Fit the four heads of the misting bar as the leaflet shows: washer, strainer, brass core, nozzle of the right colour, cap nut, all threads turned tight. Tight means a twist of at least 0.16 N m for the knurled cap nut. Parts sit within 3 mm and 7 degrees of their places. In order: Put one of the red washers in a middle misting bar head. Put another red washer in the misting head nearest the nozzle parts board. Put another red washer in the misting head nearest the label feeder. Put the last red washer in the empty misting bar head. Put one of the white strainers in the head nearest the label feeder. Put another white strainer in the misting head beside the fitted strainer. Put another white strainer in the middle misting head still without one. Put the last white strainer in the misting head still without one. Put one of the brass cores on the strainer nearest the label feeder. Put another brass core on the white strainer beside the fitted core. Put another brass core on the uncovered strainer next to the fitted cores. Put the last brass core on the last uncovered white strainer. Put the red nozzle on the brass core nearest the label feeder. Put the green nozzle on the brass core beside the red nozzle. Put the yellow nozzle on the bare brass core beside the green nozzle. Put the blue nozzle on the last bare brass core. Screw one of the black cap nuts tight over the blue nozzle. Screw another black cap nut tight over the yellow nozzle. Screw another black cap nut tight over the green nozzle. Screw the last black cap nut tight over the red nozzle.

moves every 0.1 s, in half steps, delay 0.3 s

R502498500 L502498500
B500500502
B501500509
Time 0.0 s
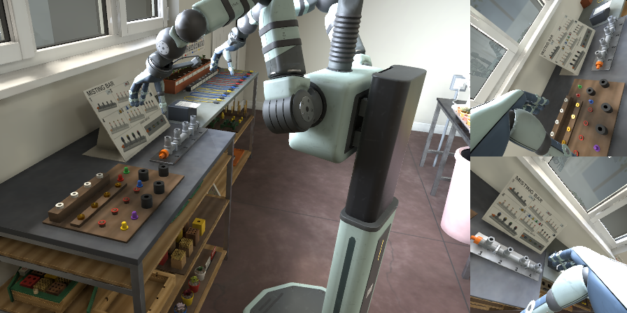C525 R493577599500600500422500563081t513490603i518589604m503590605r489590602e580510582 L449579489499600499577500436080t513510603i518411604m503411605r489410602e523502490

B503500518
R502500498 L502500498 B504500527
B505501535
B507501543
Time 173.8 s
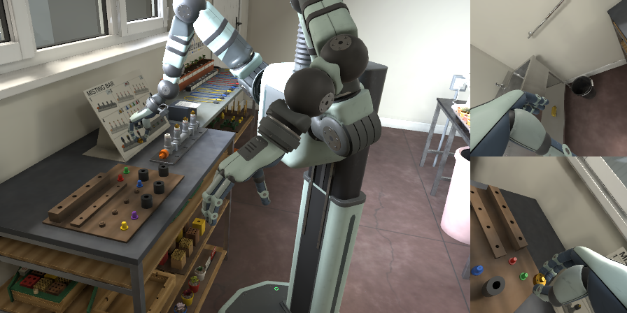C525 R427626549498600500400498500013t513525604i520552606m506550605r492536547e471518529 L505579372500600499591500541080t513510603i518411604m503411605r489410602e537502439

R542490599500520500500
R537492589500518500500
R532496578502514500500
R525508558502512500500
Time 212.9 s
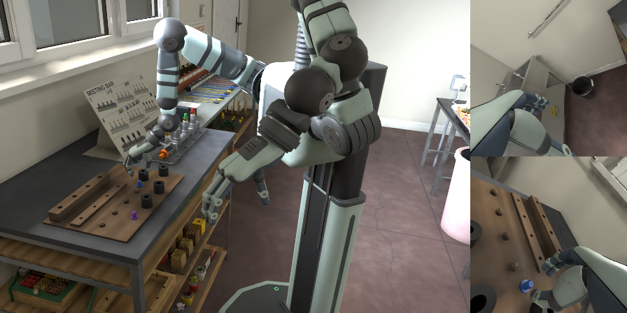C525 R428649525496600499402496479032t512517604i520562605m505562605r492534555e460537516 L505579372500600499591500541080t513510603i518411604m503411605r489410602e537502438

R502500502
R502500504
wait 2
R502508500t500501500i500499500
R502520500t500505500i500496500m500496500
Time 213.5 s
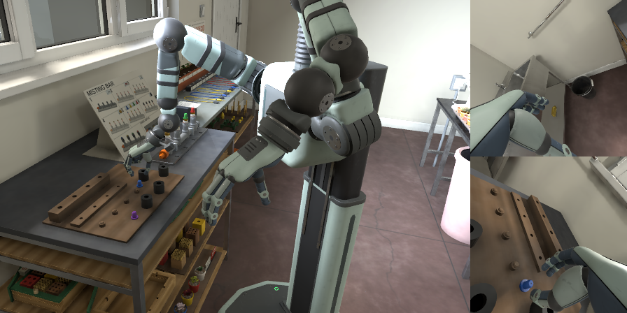C525 R428649526496600499402496479032t512517604i520562605m505562605r492534555e459537517 L505579372500600499591500541080t513510603i518411604m503411605r489410602e537502438

R502528502i500495500m500495500
R502528502t500505500i500495500
R502522502t500504500i500495500m500495500
R502514502t500504500i500495500m500495500
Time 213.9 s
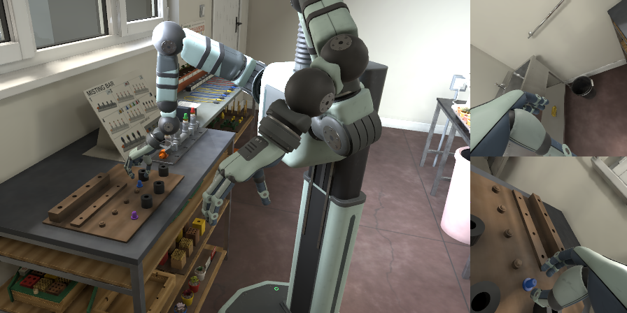C525 R428652526496600499402496479027t512520604i520559605m505560605r492534555e458539517 L505579372500600499591500541080t513510603i518411604m503411605r489410602e537502438

Rt500504500i500495500m500495500
Rt500504500i500494500m500495500
Rt500504500i500494500m500495500
Rt500504500i500494500m500495500
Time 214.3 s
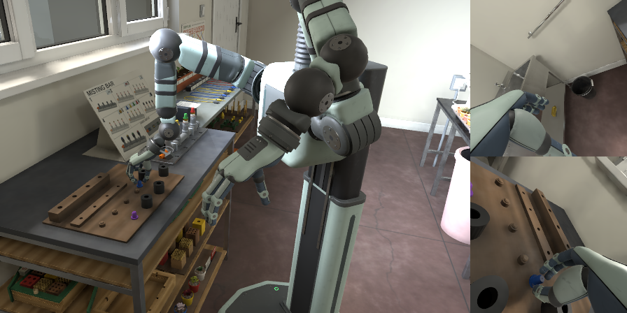C525 R428657526496600499402496479016t513525604i520553605m505554605r492534555e456544517 L505579372500600499591500541080t513510603i518411604m503411605r489410602e537502438

Rt500499500i500499500m500495500
Rm500495500
Rm500495500
Rt501506499i499495499m500499499
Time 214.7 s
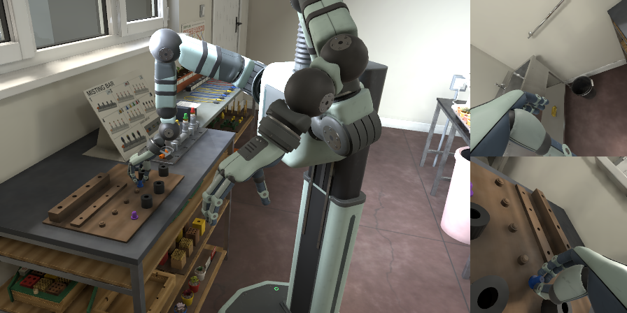C525 R428657526496600499402496479008t512527605i520549606m505548605r492534555e456544517 L505579372500600499591500541080t513510603i518411604m503411605r489410602e537502438

R502496500t501508499i499494499r500500498
R502486500m500501499
R502472502r500500497
R502448502t501505498i499495498
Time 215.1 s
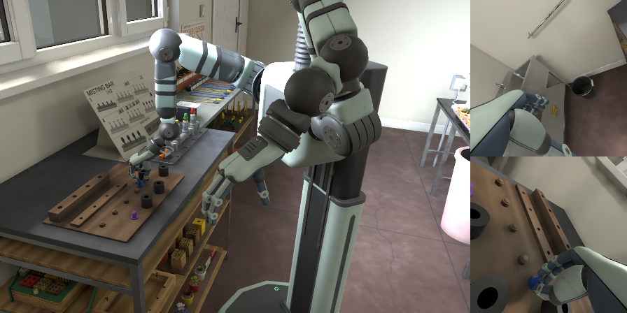C525 R428657526496600499402496479007t512527605i520548606m505544605r492534555e456544517 L505579372500600499591500541080t513510603i518411604m503411605r489410602e537502438

R505430510500502500500
R509424533500508500500
R515428561500514500500
R520440579500518500500
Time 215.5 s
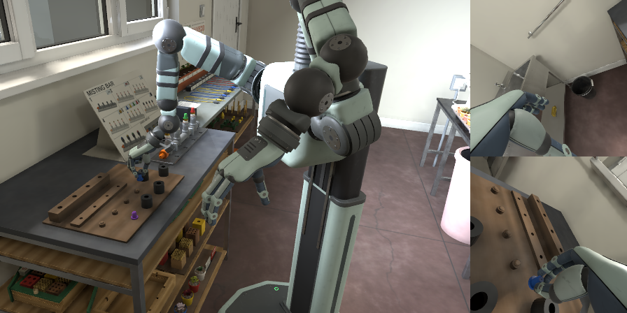C525 R428648526496600499402495479006t512528605i520548606m505545605r492534552e459538517 L505579372500600499591500541080t513510603i518411604m503411605r489410602e537502438

R521452589500518500500
R521458593500520500500
R523460592500520500500
R524462594500520500500
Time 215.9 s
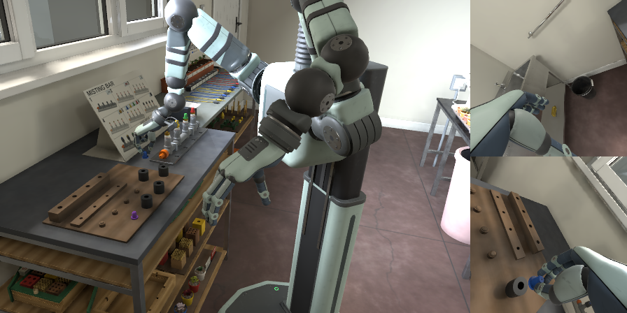C525 R431634540495600500401495490006t512528604i520548606m505545605r492534552e466524526 L505579372500600499591500541080t513510603i518411604m503411605r489410602e537502438

R526464594500522500500
R524468594500522500500
R524472594502520500500e521490536
R521478585502518500500
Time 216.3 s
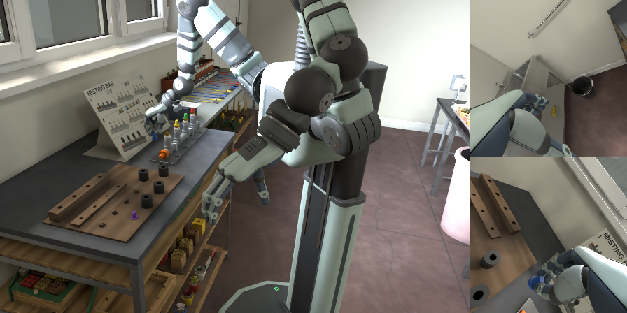C525 R436625561495600500400495506006t512528604i520548606m505545605r492534552e472516541 L505579372500600499591500541080t513510603i518411604m503411605r489410602e537502438

R518484573500516500500
R514500555500514500500
R511516537502510500500
R508522519
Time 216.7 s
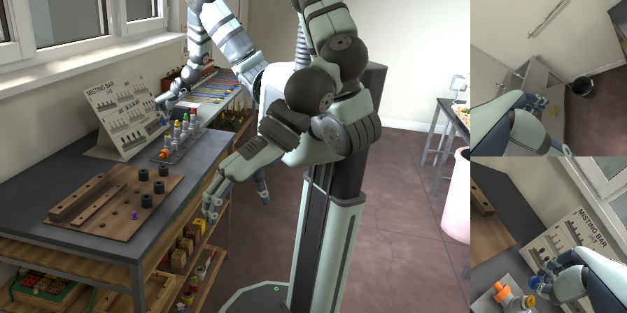C525 R440620581495600501402495521006t512528604i520548606m505545605r492534552e477513550 L505579372500600499591500541080t513510603i518411604m503411605r489410602e537502438

R505518508
R502508500500500500500
hold
hold
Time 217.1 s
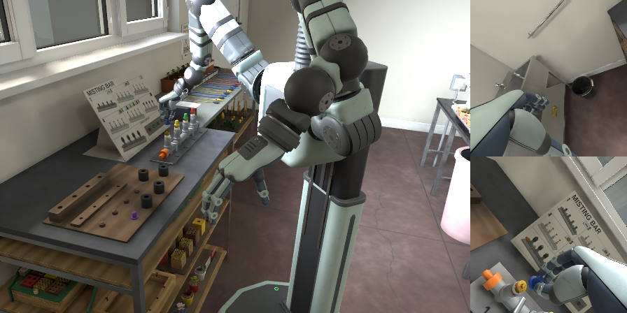C525 R442623588496600501404496526006t512528604i520548606m505545605r492534552e477516556 L505579372500600499591500541080t513510603i518411604m503411605r489410602e537502438

R504498500
R502500500
R500506500t503505499i499494498r500501499
R500514500
R500522500
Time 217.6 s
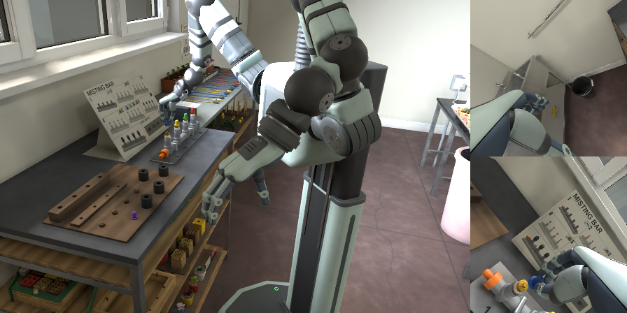C525 R442624588496600502404496526006t512528604i520548606m505545605r492534552e476516557 L505579372500600499591500541080t513510603i518411604m503411605r489410602e537502438

R500526502
R502524500
R504516498
R504510500
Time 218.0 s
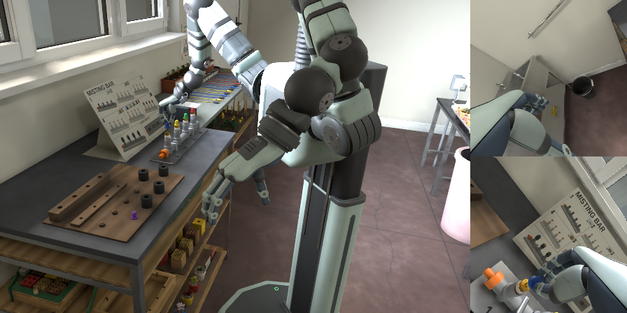C525 R441627588496600501404496526006t513528604i521548606m505545605r492535551e475519559 L505579372500600499591500541080t513510603i518411604m503411605r489410602e537502438

R502508500
R502504500
hold
hold
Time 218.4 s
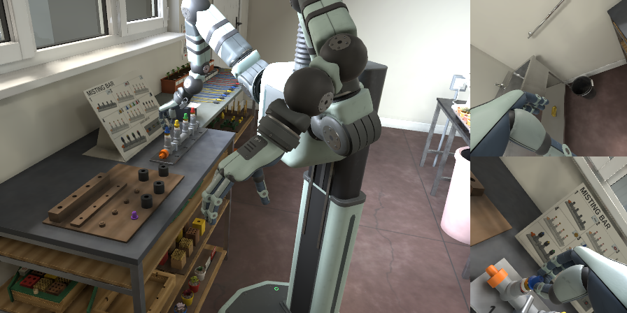C525 R441632588496600502404496526006t513528604i521548606m505545605r492535551e473522562 L505579372500600499591500541080t513510603i518411604m503411605r489410602e537502438

R502500500500498500500t501504499i499496499
Rt500501500i500499500
R502500500500498500500t500499500i500501500
Rm500501500
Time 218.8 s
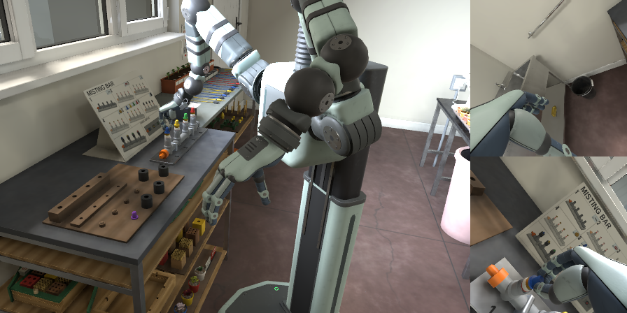C525 R441632588496600501404495526006t513528604i521547606m505545605r492535551e473522563 L505579372500600499591500541080t513510603i518411604m503411605r489410602e537502438

Rt500499500i500501500m500502500
Rt500499500i500501500
Rt501497500i500503500m500504500
Rt501494500i499508499m500509500r500500501
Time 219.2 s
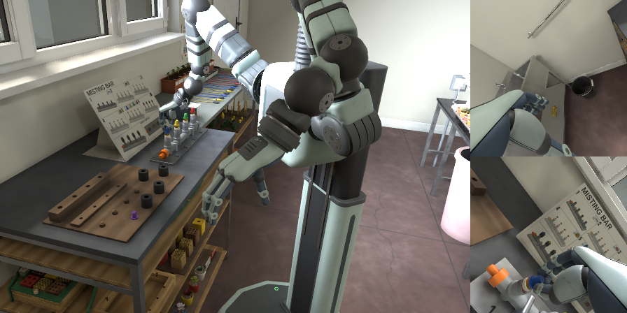C525 R441632588496600501403496525008t512526605i521549606m505545605r492535551e473523563 L505579372500600499591500541080t513510603i518411604m503411605r489410602e537502438

Rt500493500i499510500m500511501r500499503
Rt500495500i499507500
R504498498t500499500i500503500r500499503
hold
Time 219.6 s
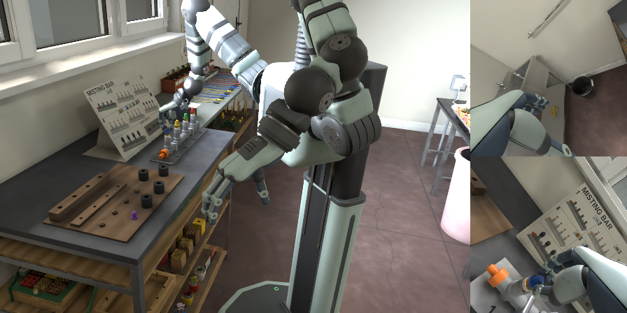C525 R441632588496600501403496525015t513523605i521552606m505550604r492535551e473523563 L505579372500600499591500541080t513510603i518411604m503411605r489410602e537502438

R502498498
hold
hold
R502486500m500501500
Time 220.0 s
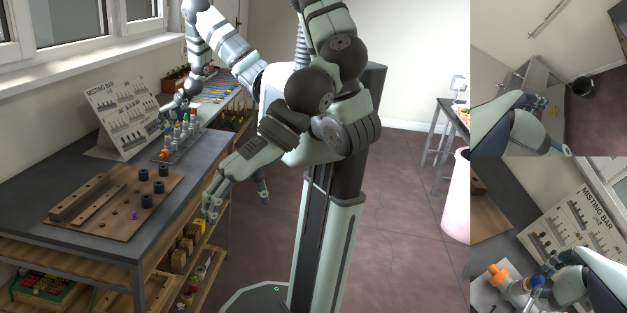C525 R441632588496600501403496525026t513520605i520558606m505558605r492534555e473523563 L505579372500600499591500541080t513510603i518411604m503411605r489410602e537502438

R504472496t500496500i500504500m500504500
R503456482500496500500t500493500i500508500m500508500
R501450462500492500500t500490500i500510500m500510500
R501468434500486498500t500489500i500511500m500511500
R501492410498480498500t500491500i500508500m500508500
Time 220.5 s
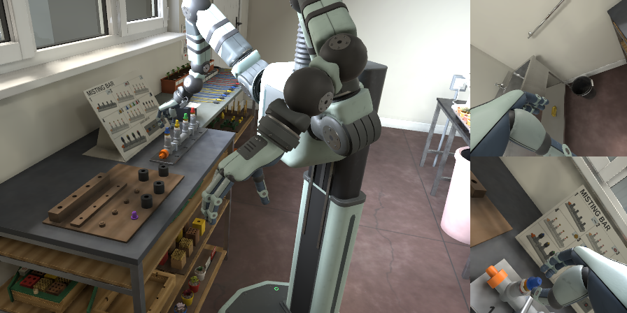C525 R441630588496600501403496525027t513519605i520559606m506559605r492534555e474520561 L505579373500600499591500541080t513510603i518411604m503411605r489410602e537502438

R500506400498478498500
R500510398500478498500
R500510400500476500500
R500512400500476500500
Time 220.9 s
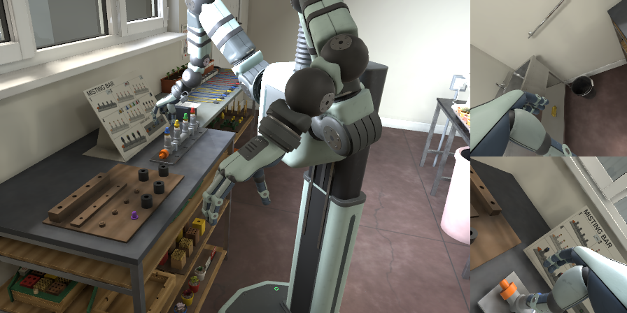C525 R441623574497600501401497515051t513508605i520572606m506571606r492534555e476514551 L505579372500600499591500541080t513510603i518411604m503411605r489410602e537502438

R500514400500478498500
R500516400498478498500e487518415
R500520400498478498500e491522412
R500522402500478498500
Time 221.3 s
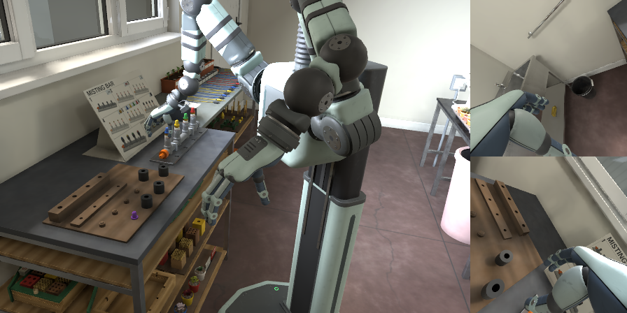C525 R441626551497600501400497497055t513505605i520573606m506573606r492534555e474514538 L505579372500600499591500541080t513510603i518411604m503411605r489410602e537502439

R498524404500478500500
R500526404500478500500
R500528404500480498500e516528426
R501530408500480498500e509516459
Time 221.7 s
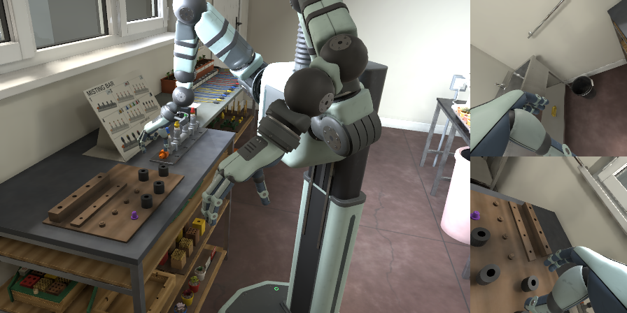C525 R441630529499600500402500480055t513505605i520573606m506573606r492534555e473519518 L505579372500600499591500541080t513510603i518411604m503411605r489410602e537502439

R502528420498482500500e497512486
R499528436498484500500e490514497
R499532456500490500500e485524493
R500534474500494502500e483530485
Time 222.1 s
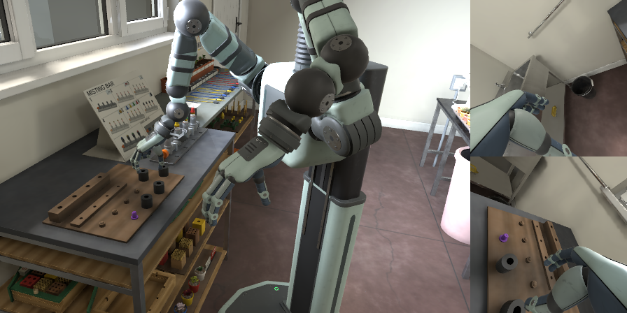C525 R440637508501600501407501464055t513505605i520573606m506573606r492534555e475524503 L505579372500600499591500541080t513510603i518411604m503411605r489410602e537502439

R501528488e485528487
R502518498e489520493
R502508502e494510496
Re498504498
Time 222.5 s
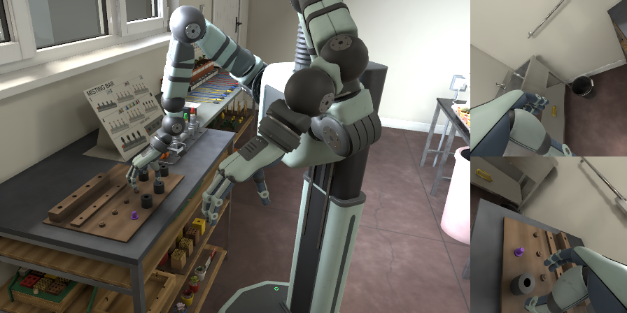C525 R440644497500600500410500457055t513505605i520573606m506573606r492534555e472529501 L505579372500600499591500541080t513510603i518411604m503411605r489410602e537502439

hold
hold
hold
hold
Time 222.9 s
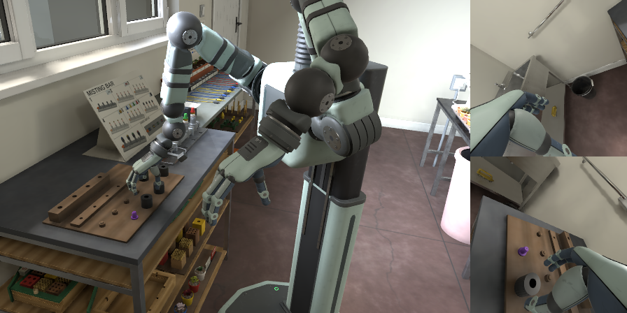C525 R440647496500600500410500456055t513505605i520573606m506573606r492534555e471531500 L505579372500600499591500541080t513510603i518411604m503411605r489410602e537502439

R500500502
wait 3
R502510504t500503500i500498500m500496500
R500522504t500504500i500497500m500495500
R500530502t500504500m500495500
R500532502t500504500i500496500m500495500
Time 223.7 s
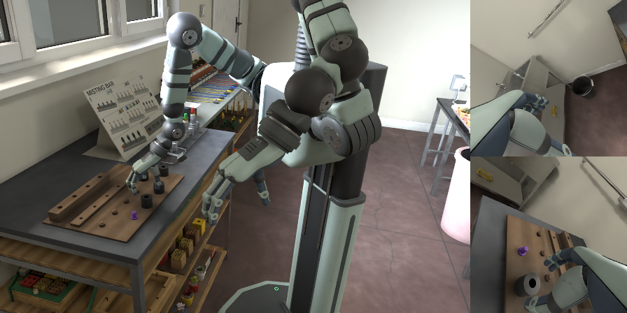C525 R440647496500600500410500456055t513505605i520573606m506573606r492534555e471531500 L505579372500600499591500541080t513510603i518411604m503411605r489410602e537502439

R502524502t500504500m500495500
R502514502t500504500i500496500m500494500
Rt500504500i500495500m500494500
R502500502t500504500i500495500m500494500
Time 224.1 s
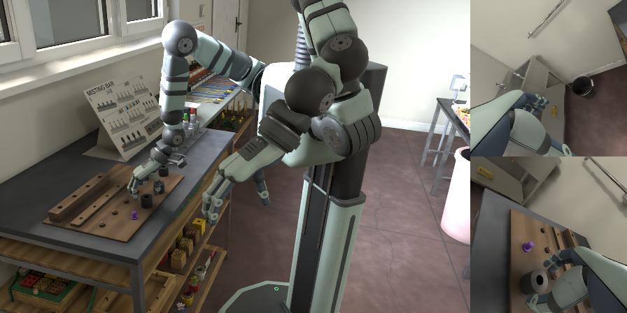C525 R440653497500600500410500456047t513509605i520570606m506568606r492534555e467537500 L505579372500600499591500541080t513510603i518411604m503411605r489410602e537502439

Rt500504500i500494500m500494500
Rt500504500i500493500m500494500
Rt500505500i500493500m500494500
Rt499500500i500493500m500499500
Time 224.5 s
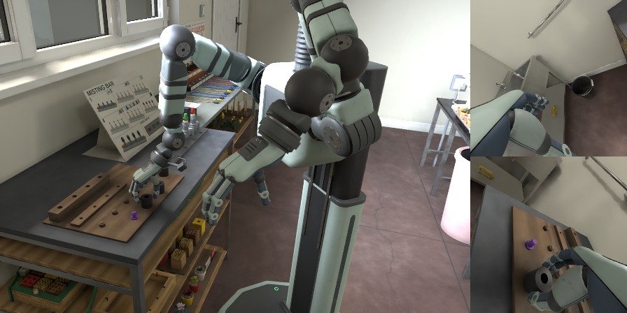C525 R440655497500600500410500456036t513514605i520564606m505560606r492534555e466539500 L505579372500600499591500541080t513510603i518411604m503411605r489410602e537502439

Rt500503499i499497499m500497499
Rt500510498i499496499m500495498r500500499
R502498502t502516497i499495498m499493497r500500497
R502486500t501513498m499495498
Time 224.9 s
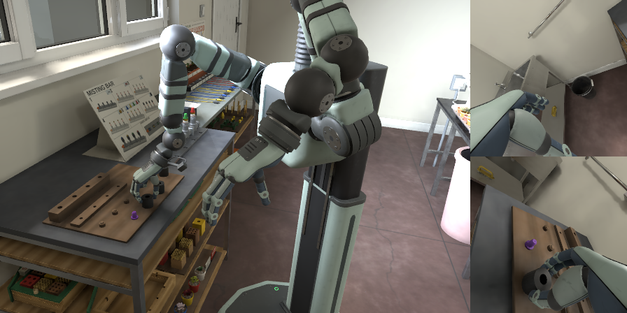C525 R440655497500600500410500456029t513515605i520558606m506556606r492534555e466539500 L505579372500600499591500541080t513510603i518411604m503411605r489410602e537502439

R500470500
R502446502500498500500m500495498r500500498
R504424506500494498500r500500498
R506410522500482500500r500500498
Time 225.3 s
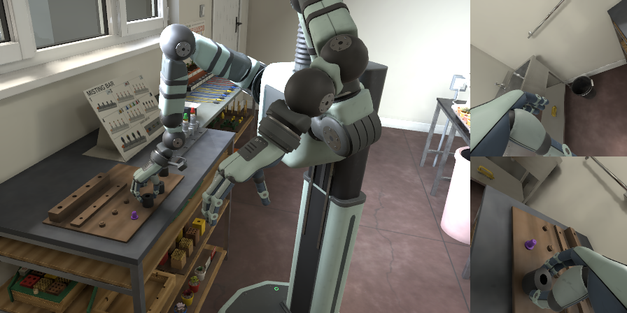C525 R440654497500600500410500456028t513516605i520558606m505555605r492534553e467538500 L505579372500600499591500541080t513510603i518411604m503411605r489410602e537502439

R511408537500466500500t501513498r500500498
R516424551500452498500t501514497i499493498m500494498r500500498
R519442561500440498500t501515496r500501498
R522450571498428500500m500493497
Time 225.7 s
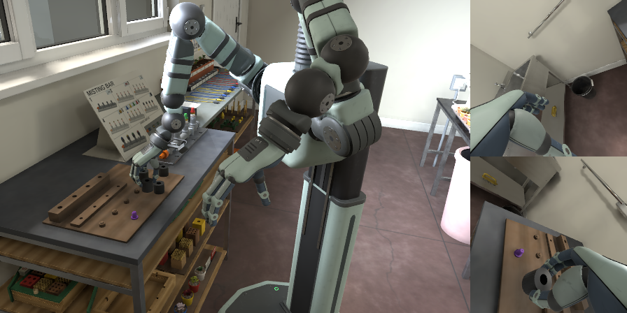C525 R440639498500600501413500450028t513516605i520558605m505555605r492534550e473523507 L505579372500600499591500541080t513510603i518411604m503411605r489410602e537502439

R525452582498418500500t501515497
R525454590500410500500r499501499
R526458594500406500500
R520462599500404498500
